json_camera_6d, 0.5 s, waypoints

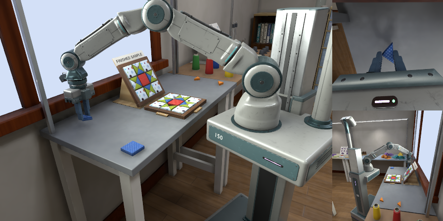R -330 19 975, 4 91 41, 48 -38 79, 27. Base. Camera 1300, -4 -91 -41
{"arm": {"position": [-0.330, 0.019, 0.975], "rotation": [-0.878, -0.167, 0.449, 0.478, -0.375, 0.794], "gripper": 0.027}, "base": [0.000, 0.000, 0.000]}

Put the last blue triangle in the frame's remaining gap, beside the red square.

{"arm": {"position": [-0.152, -0.031, 1.030], "rotation": [-0.856, -0.179, 0.484, 0.515, -0.367, 0.775], "gripper": 0.000}, "base": [0.000, 0.000, 0.000]}
